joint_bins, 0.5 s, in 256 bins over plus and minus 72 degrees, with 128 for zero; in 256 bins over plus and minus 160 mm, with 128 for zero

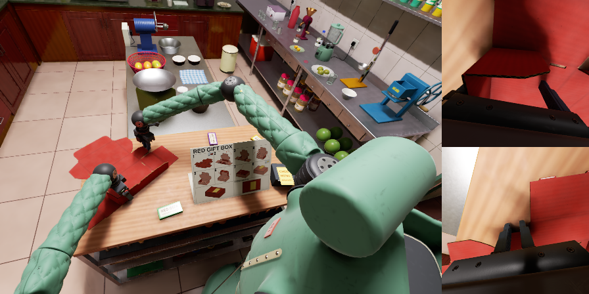R joints 90 38 -118 74 101 -65 129, 904 -326 23, -5 2 -100, -99 9 6, 19. L joints 75 23 -96 85 82 -68 143, 817 -44 15, -1 -19 -98, 99 -16 2, 105. Torso joints 747. Base. Camera 257 257 1006, 21 -63 -75, -88 -45 13

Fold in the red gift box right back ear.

122 138 139 132 141 144 123 43 128 128 128 128 128 128 128 244 128 128 128 128
